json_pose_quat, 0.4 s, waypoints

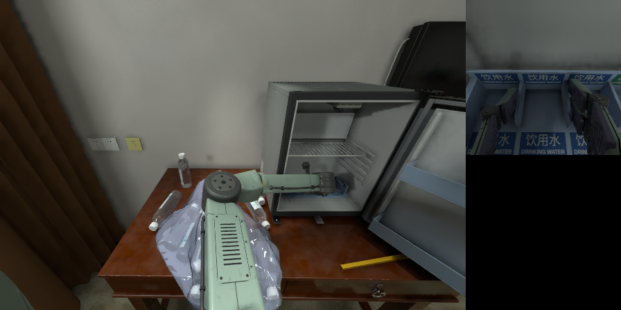R 935 98 87, 67 40 -62, 51 -86 0, 66. Base. Camera 235 46 586, 76 44 -48, 50 -87 0
{"arm": {"position": [0.935, 0.098, 0.087], "rotation": [0.116, -0.869, -0.235, -0.420], "gripper": 0.066}, "base": [0.000, 0.000, 0.000]}

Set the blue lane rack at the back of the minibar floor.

{"arm": {"position": [0.976, 0.122, 0.086], "rotation": [0.113, -0.867, -0.235, -0.424], "gripper": 0.058}}
